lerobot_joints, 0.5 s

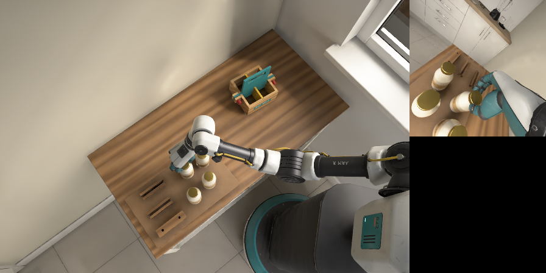R joints 43 -2 64 26 -81 -47, 626 -134 954, 1 0 -100, 64 77 1, 29, tips 16 23 124, 23 67 126, 7 67 125, -10 42 56, -22 42 51. Torso joints 445. Base. Camera 462 125 2170, 9 -30 -95, -97 -23 -2
{"j1.pos": 43.2, "j2.pos": -1.6, "j3.pos": 63.9, "j4.pos": 26.1, "j5.pos": -81.4, "j6.pos": -47.3, "grip.pos": 30, "thumb_x.pos": 15.7, "thumb_y.pos": 23.3, "thumb_z.pos": 124.4, "index_x.pos": 23.4, "index_y.pos": 67.3, "index_z.pos": 125.6, "middle_x.pos": 6.7, "middle_y.pos": 67.4, "middle_z.pos": 125.4, "ring_x.pos": -9.8, "ring_y.pos": 41.8, "ring_z.pos": 56.2, "little_x.pos": -22.0, "little_y.pos": 41.7, "little_z.pos": 51.3, "t1.pos": 445.2, "forward.pos": 0.0, "left.pos": 0.0, "turn_left.pos": 0.0}

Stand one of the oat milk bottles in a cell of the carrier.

{"j1.pos": 50.7, "j2.pos": 10.2, "j3.pos": 57.4, "j4.pos": 34.2, "j5.pos": -80.5, "j6.pos": -46.5, "grip.pos": 15, "thumb_x.pos": 17.9, "thumb_y.pos": 50.8, "thumb_z.pos": 115.4, "index_x.pos": 21.4, "index_y.pos": 51.3, "index_z.pos": 120.6, "middle_x.pos": 5.4, "middle_y.pos": 54.5, "middle_z.pos": 120.1, "ring_x.pos": -10.3, "ring_y.pos": 43.1, "ring_z.pos": 55.6, "little_x.pos": -21.5, "little_y.pos": 41.3, "little_z.pos": 51.4, "t1.pos": 445.3, "forward.pos": 0.0, "left.pos": -0.1, "turn_left.pos": 0.0}
